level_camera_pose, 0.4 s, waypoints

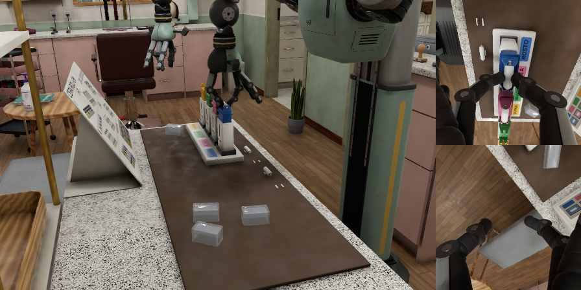R -191 250 1435, 0 100 -1, -35 -1 -94, 45, tips 0 -32 145, 23 99 132, 0 30 147, -23 103 129. L 12 293 1073, -1 100 0, -97 -1 -23, 6, tips 0 13 145, 23 -91 138, 0 -11 146, -23 -91 138. Base. Camera 1231, -1 37 93, 100 3 0
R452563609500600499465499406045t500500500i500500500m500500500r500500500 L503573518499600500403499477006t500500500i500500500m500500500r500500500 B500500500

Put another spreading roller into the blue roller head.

Ri500505496 L503576518499600500403499477000t500472483i500511506m500540472r500511506
